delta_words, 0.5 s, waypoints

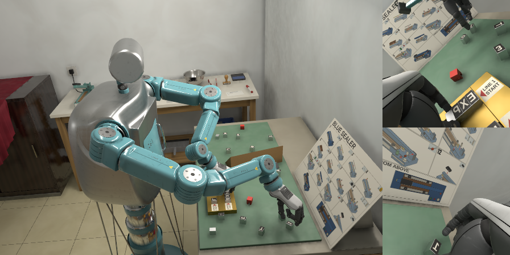R 264 858 830, 1 100 0, 71 -1 -70, 22, tips 15 21 124, 15 73 126, 6 43 74. L 59 868 1019, 0 100 1, -100 0 -2, 8, tips 15 -31 124, 15 -62 125, 7 -45 63. Base. Camera 912, -5 48 87, 100 10 0

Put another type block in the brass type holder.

R right 1 down 19 tipaway 0 close 22t500511499i500486499m500500499 L up 2 near 1 tipaway 0 open 5t500503500i500497500m500501500 B500500500
